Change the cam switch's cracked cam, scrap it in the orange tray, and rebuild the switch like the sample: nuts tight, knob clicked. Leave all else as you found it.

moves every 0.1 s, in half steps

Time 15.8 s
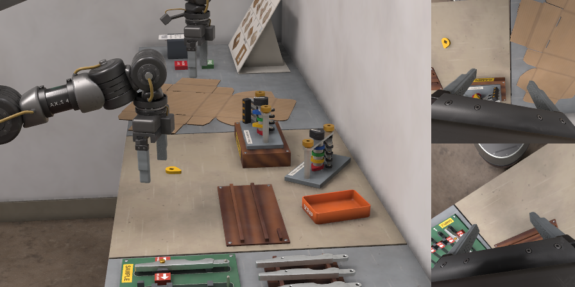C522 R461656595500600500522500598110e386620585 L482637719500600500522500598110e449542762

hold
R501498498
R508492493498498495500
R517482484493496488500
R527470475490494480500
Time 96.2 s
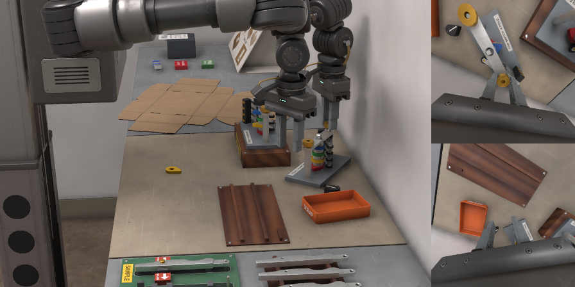C522 R535654619500600500431500573036e522562564 L564659666500600500461500592026e516575699

L500498500500458500500
hold
hold
L500494500500500500500
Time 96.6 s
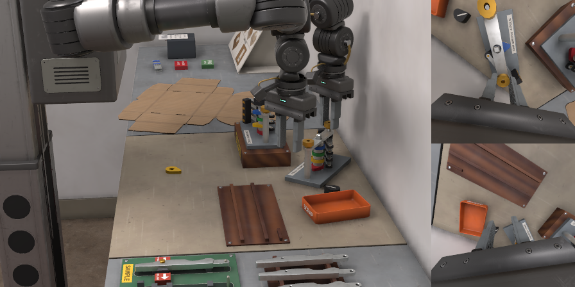C522 R535654619500600500431500573036e522562564 L564659666500600500444500583026e516576699

L500486500
R502498505500504500500 L500476500
R506498511500508500500 L497472501500502500500
R510500520500512500500 L497476507500508500500
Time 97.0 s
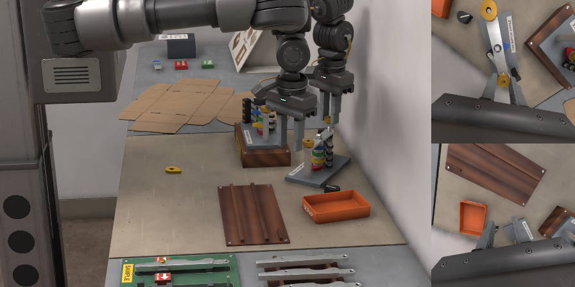C522 R535654620500600500433500575036e522562566 L564655666500600500445500583026e516573699

R517500530500518500500e503492535 L497482516498518499500e498472528
R525498541498526499500e502484552 L493492530500534500500e503468541
R530498549498532499500e501492558 L488498545500550500500e501474554
R532498555501534498500e501504558 L484506561499568502500e498482570
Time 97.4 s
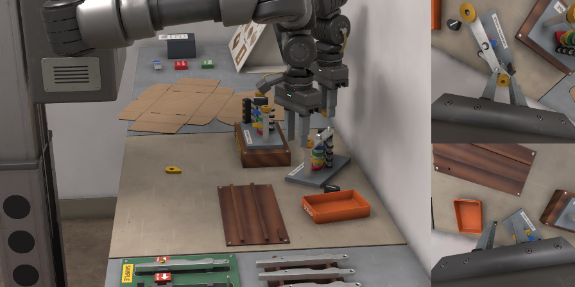C522 R540654628500600499448500585036e523560575 L562653671501600500466500594026e516568708

R532498555501534498500 L483512574499584502500
R527498546500528500500 L481526577500590500500
R522500537500524500500 L480540579500592500500
R517502526501516498500 L481558573500586500500
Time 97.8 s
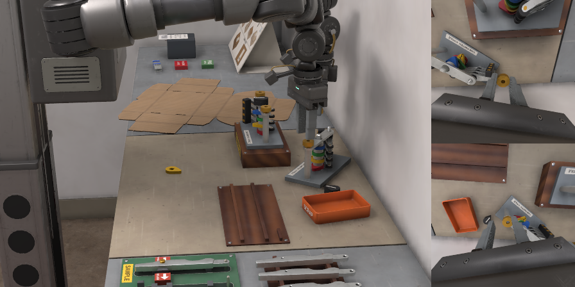C522 R546654638500600499468500595036e523562586 L559658688500600500529500596026e514567724

R508506515501510498500 L484574563500576500500
R504510506 L486582549500558500500
R502512501 L491582533501542498500
R501508498500500500500 L495572520501526498500
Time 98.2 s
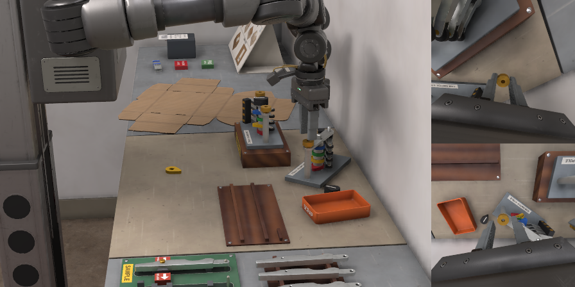C522 R548656640500600500472500596036e523564589 L556675699500600500568500573026e513575731

L498556508500512500500
L499536502
L500520500
L500508500
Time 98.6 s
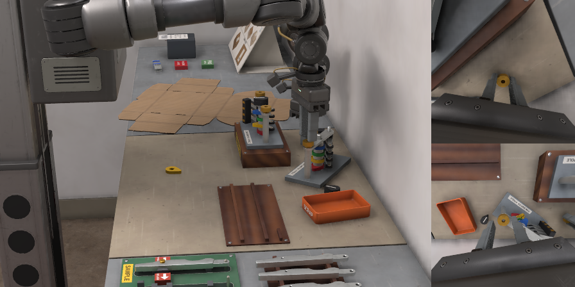C522 R548656640500600500472500596036e523564589 L556684700500600500572500569026e513581730

hold
hold
R502504501500504500500
R502508501500510500500
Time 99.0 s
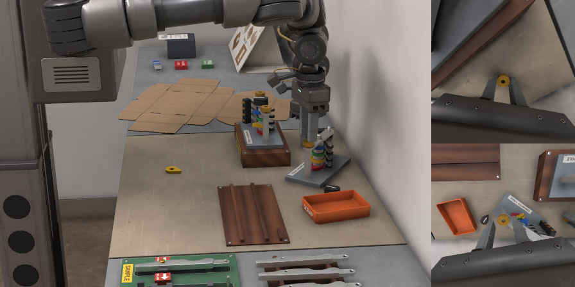C522 R548657640500600500474500597036e523565589 L556684700500600500572500569026e513581730

R501512503500518500500
R502514501500524500500
R500516500500528500500
R498516499500528500500
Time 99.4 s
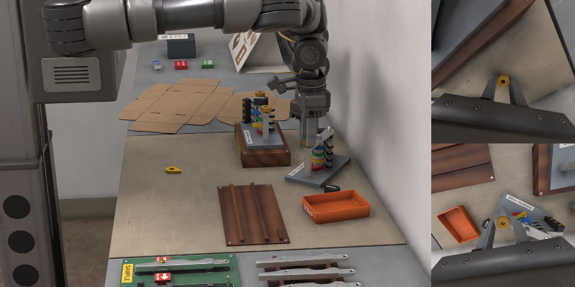C522 R548660640500600500492500600036e523568589 L556684700500600500572500569026e513581730

R500510500500522500500
R500506500500512500500
R500504500500506500500
hold
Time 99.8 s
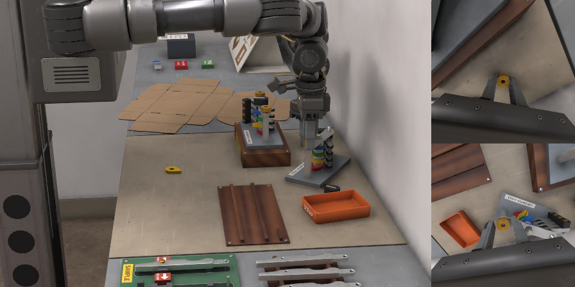C522 R548661640500600500501500600036e523570589 L556684700500600500572500569026e513581730

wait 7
R498500499
hold
hold
hold
R500498500500500500464
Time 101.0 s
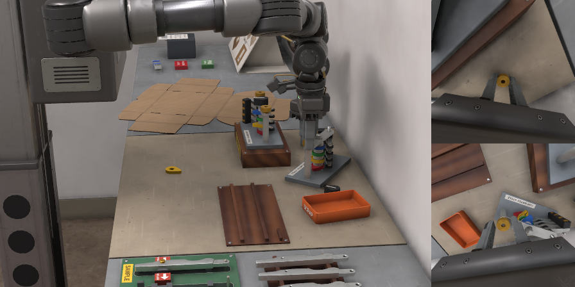C522 R548661640500600500500500600036e523570589 L556684700500600500572500569026e513581730

hold
hold
hold
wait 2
R500500500500496500500
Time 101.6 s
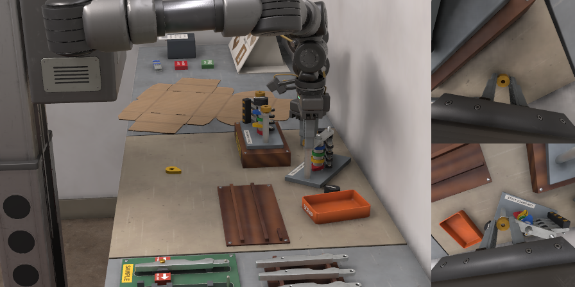C522 R548661640500600500500500600026e523570589 L556684700500600500572500569026e513581730

R500500500500488500500
R500500500500478500500
R500500500500470500500
R500500500500460500500e500482500
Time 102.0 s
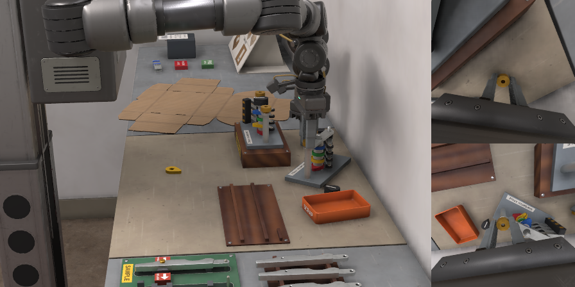C522 R548661640500600500483500599026e523570589 L556684700500600500572500569026e513581730

R500500500500450500500
R500500500500456500500
R500500500500478500500
hold
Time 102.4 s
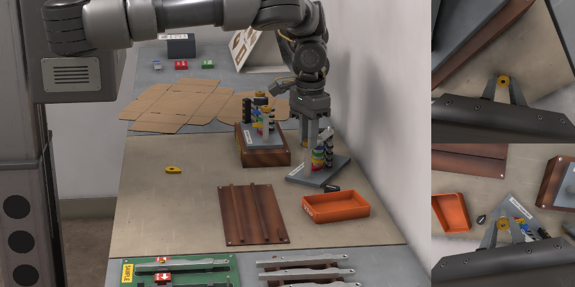C522 R548661640500600500460500592026e523567590 L556684700500600500572500569026e513581730

hold
R500500500500474500500 L500502500500500500510
R500500500500444500500 L500502500500500500509
R500500500500418500500
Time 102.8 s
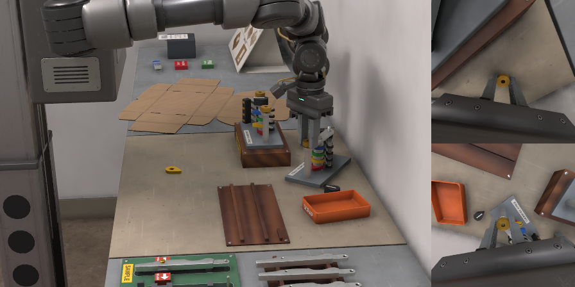C522 R548661640500600500437500577026e523566591 L556684700500600500572500569033e513581730

R500500500500400500500e496472509
R500500500500392500500
R500500500500392500500
R500500500500392500500
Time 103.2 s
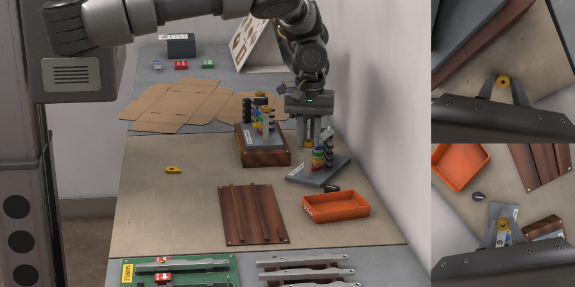C522 R548661640500600500401500510026e522560593 L556685700500600500572500569035e513581730

R500500500500392500500
R500500500500390500500e498492504
R498500499499390502500e500500500
R498500499499392502500e500502500
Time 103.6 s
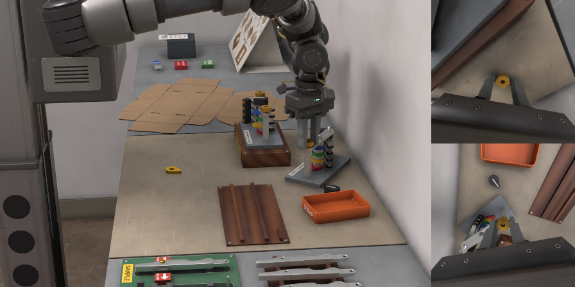C522 R548661640500600500424500435026e521558594 L556685700500600500572500569035e513581730

R498500499499392502500e499500502
R498500499499392502500e499498502
R498500499500392500500e500498500 L500496500
R498500499500392500500e501504503 L498488499
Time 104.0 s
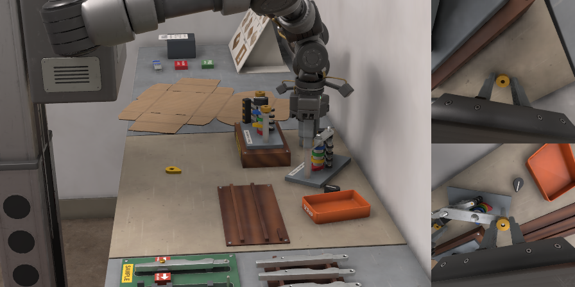C522 R548661640500600500493500400026e521558594 L556684700500600500572500569035e513581730

R498500499500390500500e500502504 L498474499
R498500499500392500500e500502504 L500452500501502498500
R498500499500392500500e500500500 L498434499500504500500
R498500499500392500500e500500500 L495420496500514500500
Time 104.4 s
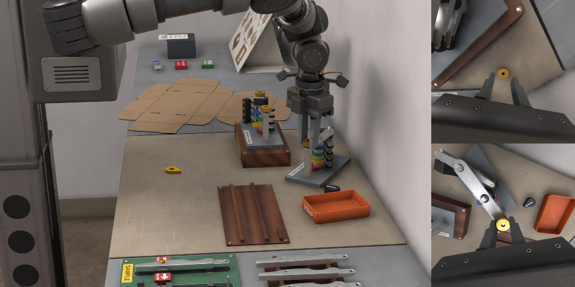C522 R548661640500600500566500425026e521558594 L556673700500600500574500568035e513574732

R498500499500390500500e500500500 L492418494500528500500
R498500499500390500500e500500500 L489428490500546500500
R498500499500390500500e499498502 L484446486502562501500
R498500499500390500500e499500502 L480464482502578501500e497452488
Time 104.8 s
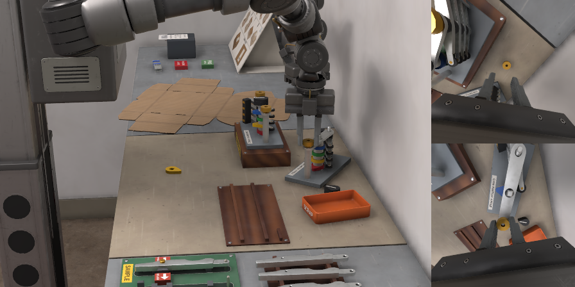C522 R548661640500600500600500497026e521558594 L553659698501600500594499535035e512562734

R498500499500392500500e500502500 L479476479502588501500e498458486
R498500499500392500500e500502500 L479482479499590502500e498476495
R498500499500392500500e500500500 L480484482499584502500e498486499
R500500500500392500500 L483488485500572500500e497484496
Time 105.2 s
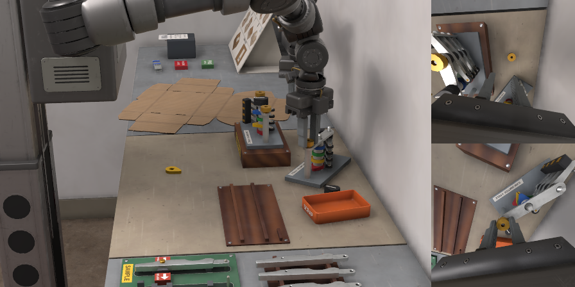C522 R548661640500600500572500569026e521558594 L549656694500600500596500473035e511556732

R500500500500396500500 L488488488500558500500
R500500500500408500500 L491492491500540500500
R500500500500428500500 L494496495500524500500
R500500500500460500500 L497498496
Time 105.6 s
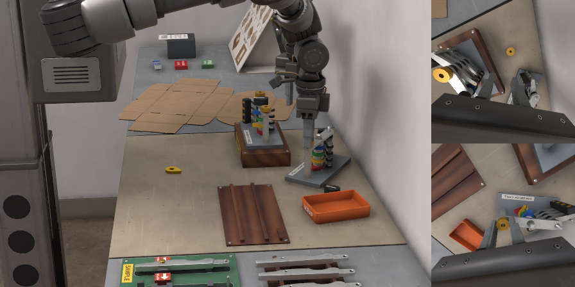C522 R548661640500600500520500598026e520554597 L547654692500600500586500448035e511553731

L501498498500502500500
hold
hold
R500500500500500500510
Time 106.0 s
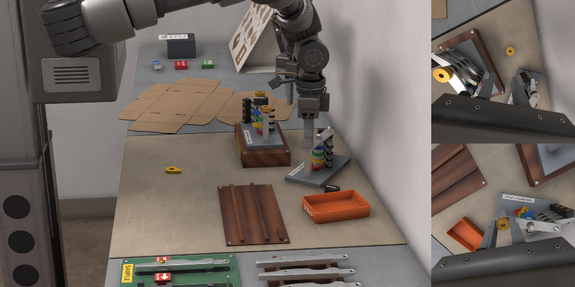C522 R548661640500600500518500598026e519553598 L547654692500600500586500448035e511552731

R500500500500500500507
hold
hold
R498500499500504500500
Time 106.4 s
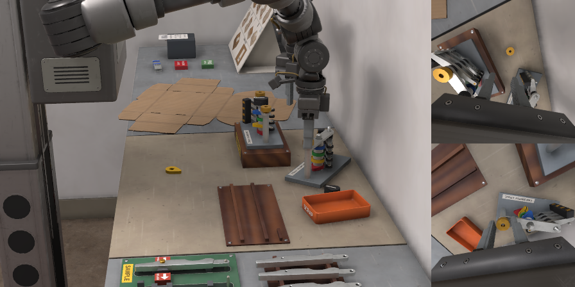C522 R548661640500600500518500598033e520553598 L547654692500600500586500448035e511552731

R498500499500526500500
R500500500500554500500
R502500501500582500500
R501500498500598500500
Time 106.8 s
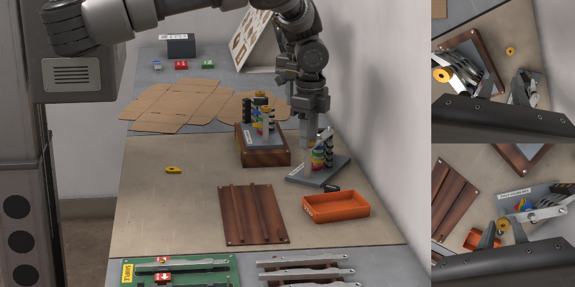C522 R548661640500600500560500580033e520556596 L547654692500600500586500448035e511552731

R500500500500606500500
R500500500500608500500
R498500499500610500500
R498500499500608500500
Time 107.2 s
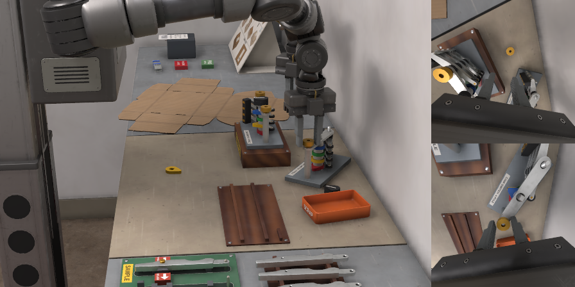C522 R548661640499600500599500513033e522562592 L547654692500600500586500448035e511552731

R500500500498608499500
R500500500498608499500
R500500500500608500500
R500500500500608500500e502512496
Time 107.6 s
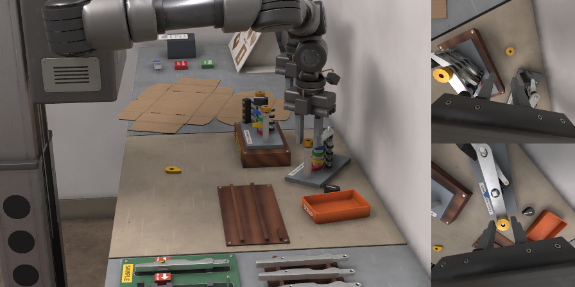C522 R548661640499600500578501438033e523568590 L547654692500600500586500448035e511552731

R500500500500606500500
R500500500498608499500e500496500
R498502499498608499500
R499498502500608500500e499496502
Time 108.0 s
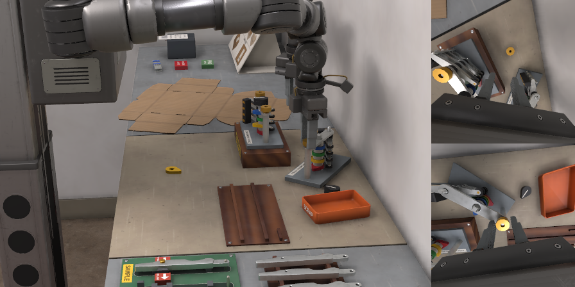C522 R548661640500600500511500401033e523569590 L547654692500600500586500448035e511553731

R500498500500610500500 L500498500
R500500500500610500500e500498500
R498502499500608500500e499494502
R500498500500608500500
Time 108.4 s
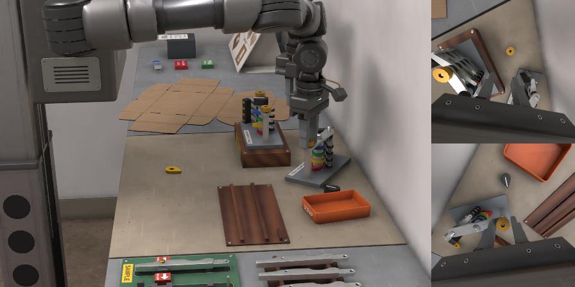C522 R548661640500600500437500423033e523568589 L547654692500600500586500448035e511553731

R500498500500610500500e500496500
R500502500500608500500
R500498500498606499500e499494502
R498500499500608500500
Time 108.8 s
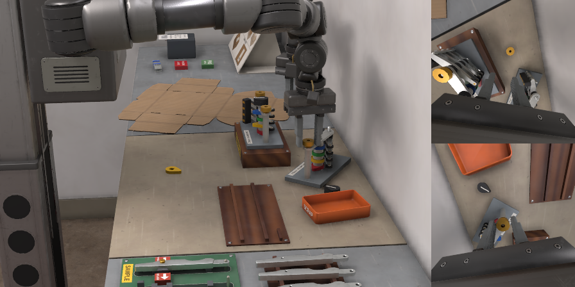C522 R548661640500600500400500492033e523569589 L547655692500600500586500448035e511553731

R500498500500608500500e500498500
R500500500500608500500e499494502
R500500500500608500500e500498504
R498500499500608500500e500500500
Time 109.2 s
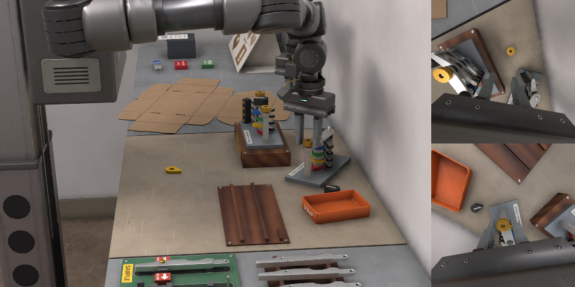C522 R548660640500600500425500566033e523569589 L547654692500600500586500448035e511553731

R502498501500608500500
R498504499500606500500e503516495
R500498500500592500500
R498500499500570500500
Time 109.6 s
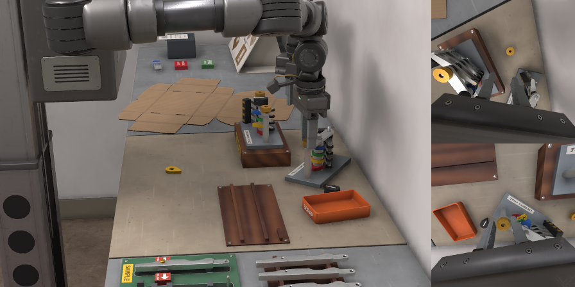C522 R548661640500600500486500599033e523571589 L547654692500600500586500448035e511552731

R500500500500540500500
hold
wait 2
R498500499500500500487
hold
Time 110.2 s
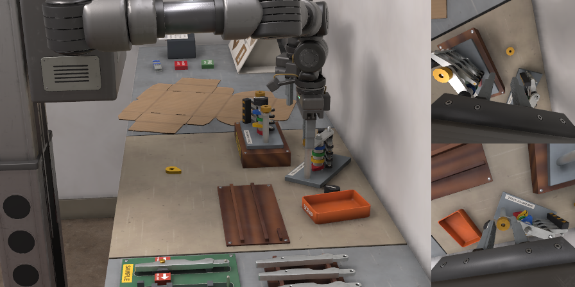C522 R548661640500600500498500600033e523572588 L547654692500600500586500448035e511552731

hold
hold
hold
hold
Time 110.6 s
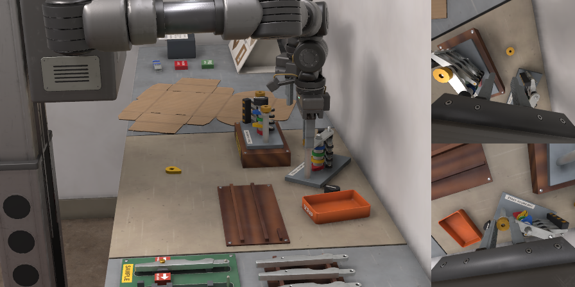C522 R548661640500600500498500600025e523572588 L547654692500600500586500448035e511552731

R500500500500486500500
R500500500500460500492
R500500500500432500500
R500500500500410500500
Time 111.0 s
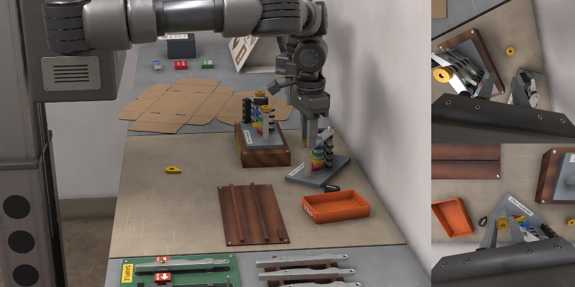C522 R548661640500600500462500593025e523571589 L547654692500600500586500448035e511552731

R500500500500398500500e497470512
R500500500500394500500
R500500500500392500500
R500500500500392500500
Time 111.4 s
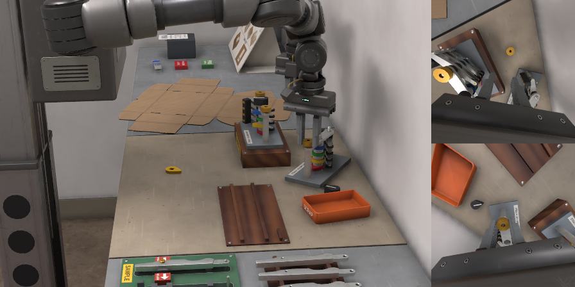C522 R548661640500600500408500539025e523565591 L547654692500600500586500448035e511552731

R500500500500392500500
R500500500500392500500e493468514
R500500500500392500500
R500500500500392500500
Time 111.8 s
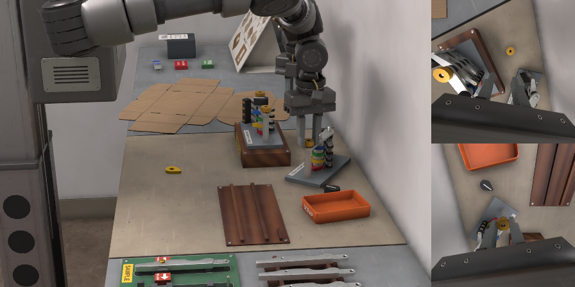C522 R548661640500600500408500462025e521559593 L547654692500600500586500448035e511553731

R500500500500392500500e497490505
R498500499500394500500e500500500
R498500499500392500500e501502498
R498500499500392500500e500500500
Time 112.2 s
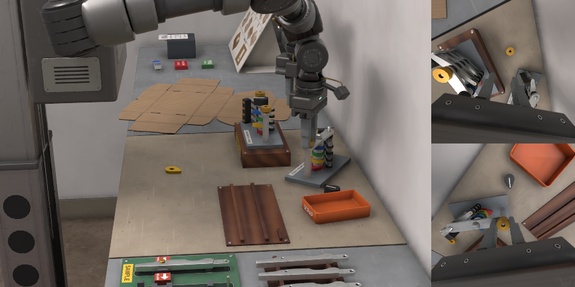C522 R548661640500600500463500407025e521558594 L547654692500600500586500448035e511552731

R498500499500394500500e501502498
R498500499500394500500e501502498
R498500499500392500500e499498502
R498500499500392500500e500500500
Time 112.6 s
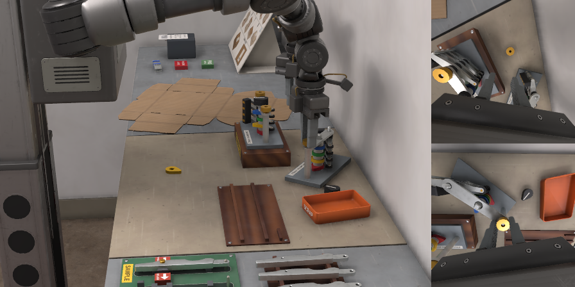C522 R548661640500600500540500408025e521558594 L547654692500600500586500448035e511553731

R498500499500392500500e501502498
R498500499500394500500e500498500
R498500499500394500500e500500500
R498500499500392500500e501502498
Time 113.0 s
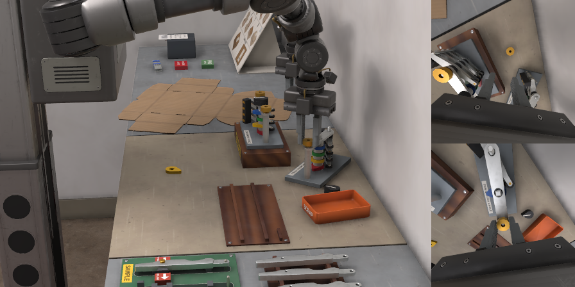C522 R548661640500600500593500464025e521557594 L547654692500600500586500448035e511552731

R498500499500392500500e500500500
R498500499500394500500e500500500
R498500499500392500500e501502498
R498500499500392500500e500500500
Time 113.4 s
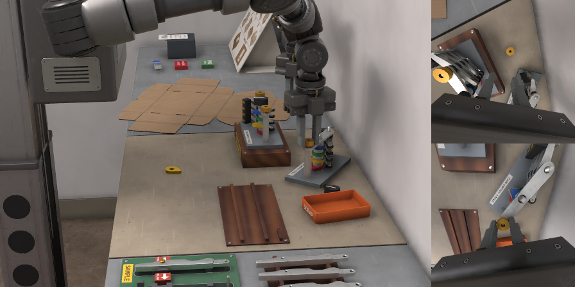C522 R548661640500600500591500541025e521558594 L547654692500600500586500448035e511552731

R500500500500394500500
R500500500500392500500
R500500500500402500500
R500500500500420500500
